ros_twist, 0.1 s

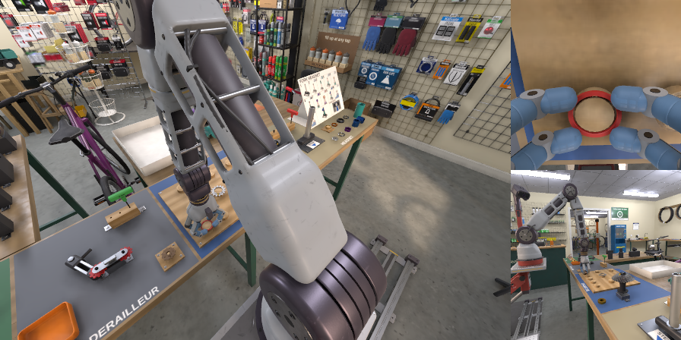R 615 -21 9, 0 0 -100, -1 -100 0, 24, tips 18 -21 130, 18 19 130, -18 18 130, -18 -20 131. Base. Camera 212 132 631, 54 -52 -67, -70 -72 0

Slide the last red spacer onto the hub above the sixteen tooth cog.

twist: {linear: {x: 0.004, y: -0.010, z: 0.075}, angular: {x: 0.00, y: 0.00, z: 0.00}}
gripper: {position: 0.009}
thumb: {thumb_x: 0.000, thumb_y: 0.000, thumb_z: 0.000}
index: {index_x: 0.000, index_y: 0.000, index_z: 0.000}
middle: {middle_x: 0.000, middle_y: 0.000, middle_z: 0.000}
ring: {ring_x: 0.000, ring_y: 0.000, ring_z: 0.000}
cmd_vel: {linear: {x: 0.000, y: 0.000}, angular: {z: 0.00}}
